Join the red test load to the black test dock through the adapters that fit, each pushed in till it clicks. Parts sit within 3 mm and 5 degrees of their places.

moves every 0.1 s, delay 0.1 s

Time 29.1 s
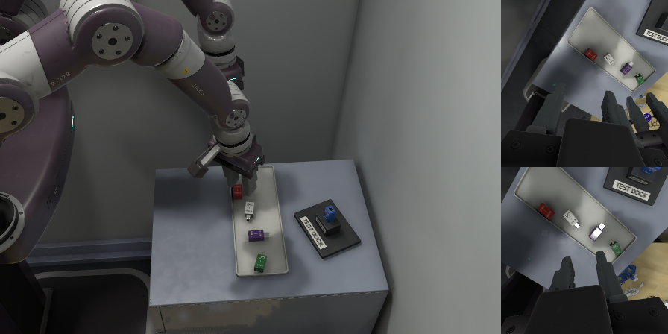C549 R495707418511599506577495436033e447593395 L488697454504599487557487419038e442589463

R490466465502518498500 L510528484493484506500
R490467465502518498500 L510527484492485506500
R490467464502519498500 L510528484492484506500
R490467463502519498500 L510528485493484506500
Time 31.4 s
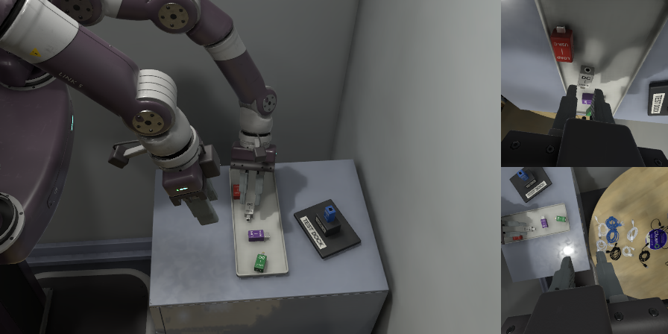C549 R483669376526597502507500400033e414569372 L501739434494587451599500489022e466632464

L499500500
L498503500499500500500
L498508500499501500500
L498511501
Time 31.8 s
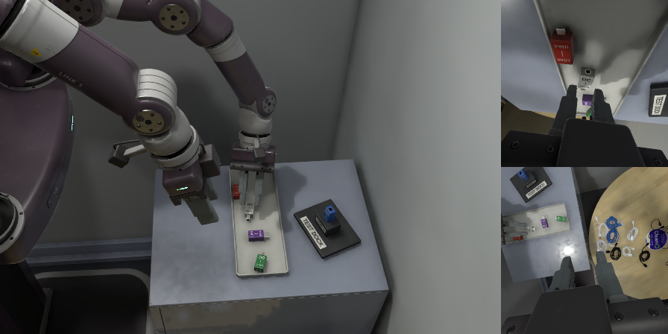C549 R483669376526597502507500400033e414569372 L501741434494586450599500488022e466634464

L499512501
L499511500
L499508500
hold
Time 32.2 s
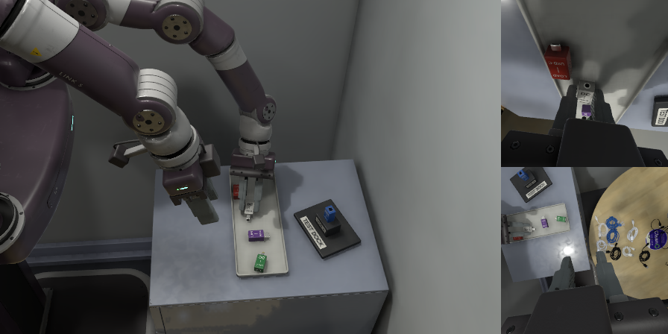C549 R483669376526597502507500400033e414569372 L501746434494586450599500488022e467639464

L499500500
L499500500500500500478
hold
L499499500
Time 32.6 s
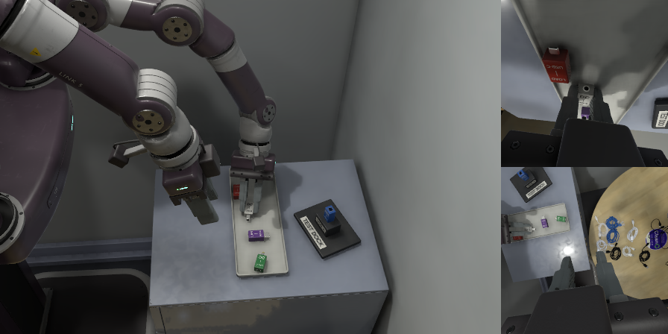C549 R483669376526597502507500400033e414569372 L501746434494586450599500488019e467639464

hold
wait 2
L500494500502501499500
L500488500504502497500
L502483500508505494500
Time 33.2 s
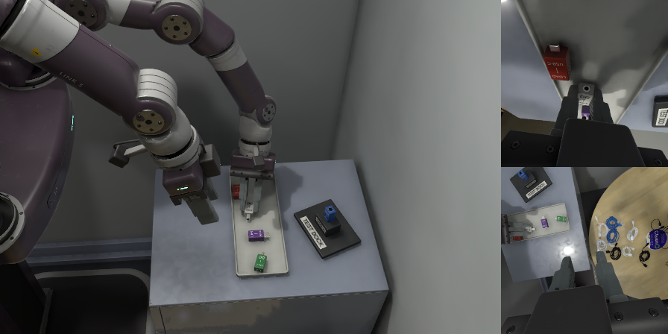C549 R483669376526597502507500400033e414569372 L501744434495588453599498486019e466636463

L504481499512507492500
L506480498514508491500
L508481497514508491500
L510482497514508491500
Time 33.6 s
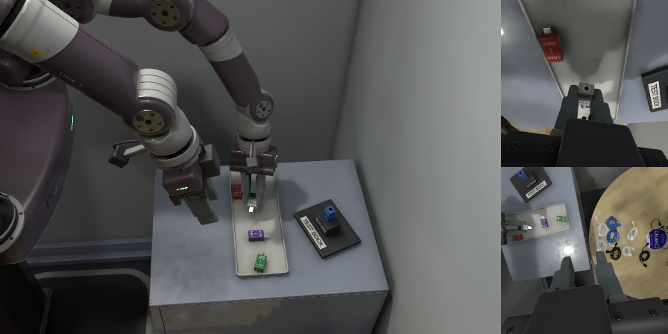C549 R483669376526597502507500400033e414569372 L504736434503595470596489474019e463624456

L511483497514508491500
L513484496514509491500
L514485495514508490500
L515486495513508490500
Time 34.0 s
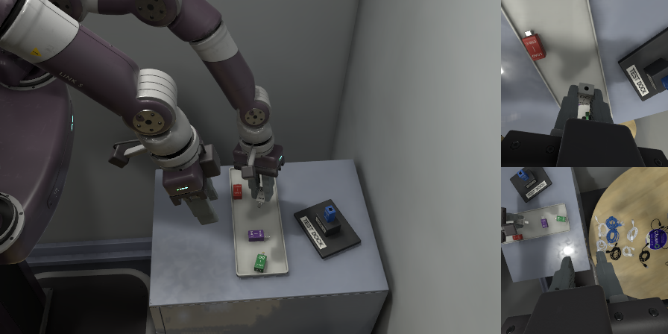C549 R483669376526597502507500400033e414569372 L510729432514598489590483460019e461617448

L516486495513508490500
L517488495514508490500
L517489495514508490500
L517490495514508491500
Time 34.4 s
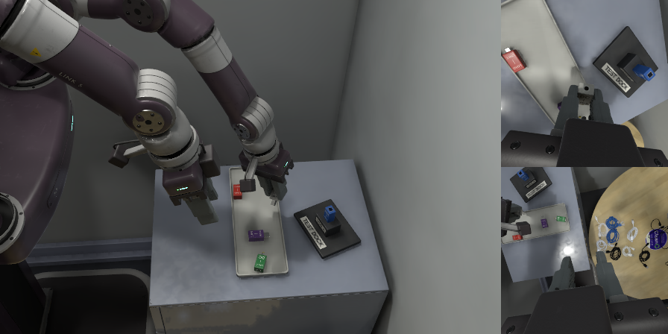C549 R483669376526597502507500400033e414569372 L517724429529596506581479445019e458616441

L518490495514508491500
L518491495514508490500
L518492495514508490500
L519493495514508490500
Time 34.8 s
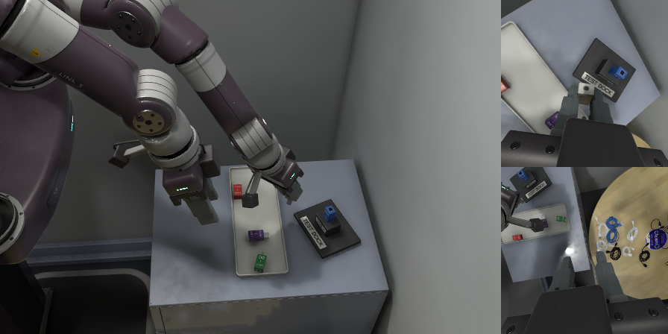C549 R483669376526597502507500400033e414569372 L525720427543588521571482432019e456620435

L519494496513508490500
L520495495513508489500
L520497496514508489500
L520498496514508490500
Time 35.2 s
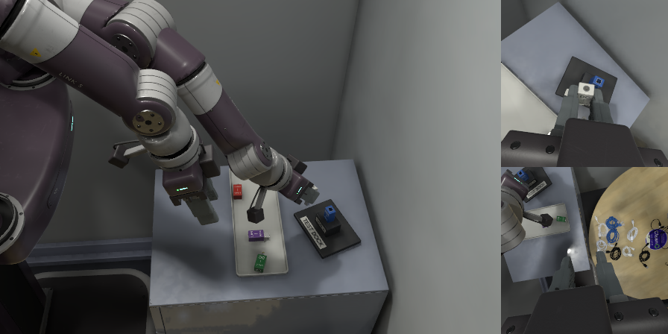C549 R483669376526597502507500400033e414569372 L534719424559575531559487420019e456628430

L520499496514508490500
L518501497514508490500
L516504499513508490500
L511505501511507491500
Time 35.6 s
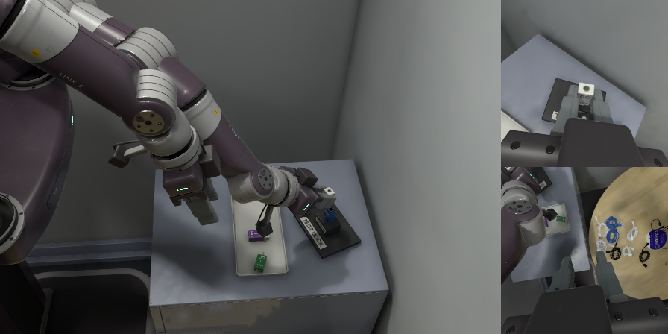C549 R483669376526597502507500400033e414569372 L543719422572559537548496412019e456639427

L507505502509506493500
L502503502505503496500
L499501502502501498500
hold
